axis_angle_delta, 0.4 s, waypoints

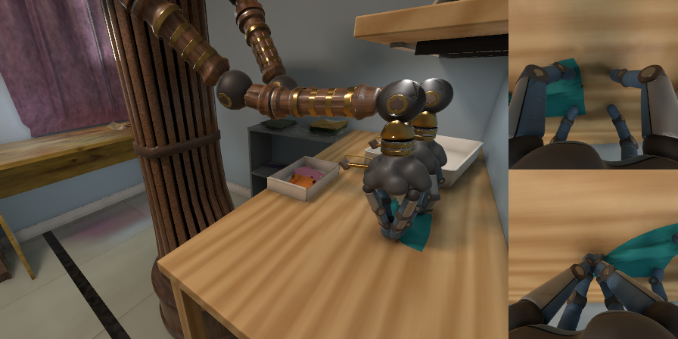R 761 -7 828, 12 -1 -99, 70 71 8, 4, tips 0 -10 184, 9 0 183, -3 13 182, -9 1 183. L 754 181 819, 0 2 -100, -71 71 2, 93, tips 0 54 179, 58 1 179, -1 -58 178, -55 0 179. Base. Camera 825 -540 1178, -62 68 -40, 75 66 -4

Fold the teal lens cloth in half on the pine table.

right position: 0.0 0.0 0.0; gripper: 0.0; thumb: 0.0 2.3 -1.1; index: -2.7 -0.1 -1.4; middle: 0.3 -2.6 -1.6; ring: 2.8 -0.1 -1.5
left position: 0.0 -0.3 -0.2; rotation: 0.94 0.32 -0.13 0.4; gripper: 7.9; thumb: 0.0 -0.8 0.0; index: -0.6 -0.1 0.0; middle: 0.1 0.7 0.0; ring: 0.8 0.0 0.0
base: 0.0 0.0 0.0
